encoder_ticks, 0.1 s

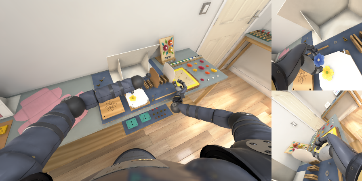R joints 31 48 -78 80 131 75 39, 594 -398 96, 99 11 0, 11 -99 0, 13, tips 15 33 124, 24 61 126, 6 61 126, -10 40 66, -21 39 60. L joints 58 4 -81 78 19 -96 99, 567 -23 96, 2 1 -100, -87 -49 -3, 49, tips 15 -13 125, 24 -77 126, 7 -76 126, -10 -41 64, -22 -39 58. Torso joints 776. Base. Head -8 53. Camera 123 -10 679, 59 -8 -80, -13 -99 0
2402,2597,1163,2959,3543,2899,2492,13,15,33,124,24,61,126,6,61,126,-10,40,66,-21,39,60,2704,2089,1130,2935,2265,951,3175,49,15,-13,125,24,-77,126,7,-76,126,-10,-41,64,-22,-39,58,776,0,0,2048,1960,2655

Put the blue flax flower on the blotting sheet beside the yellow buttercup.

2402,2597,1163,2959,3543,2899,2493,13,15,33,124,24,61,126,6,61,126,-10,40,66,-21,39,60,2696,2033,1101,2907,2251,1017,3110,45,15,-15,125,24,-77,126,7,-75,126,-10,-41,64,-21,-39,58,776,0,0,2048,1962,2655
